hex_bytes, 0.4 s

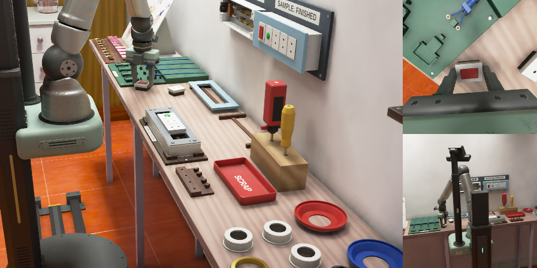R -191 592 1794, 0 100 0, 95 0 -32, 52. Base. Camera 619, 1 40 92, 100 -3 0

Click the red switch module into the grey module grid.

7E680B7A6800800800AA8800800800
